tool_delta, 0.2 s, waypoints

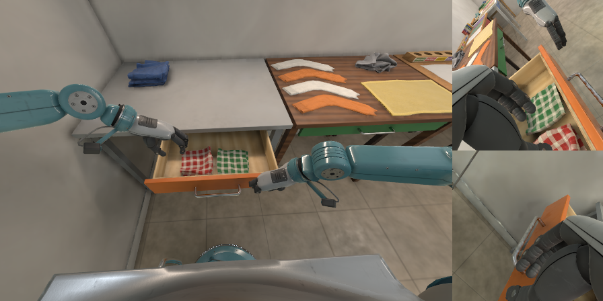R 126 482 188, -1 99 16, -100 0 -6, 21, tips 16 28 125, 21 63 126, 4 65 125. L -166 376 268, 9 100 2, -98 9 -19, 42, tips 15 -18 124, 21 -75 126, 4 -75 125. Base. Head -3 54. Camera 1295, 0 81 58, 100 0 0

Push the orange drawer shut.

R497500522500485500491t500505500i500494500m500495500 L500500501499500500499t500501500i500500500m500500500 B501500500 E499498
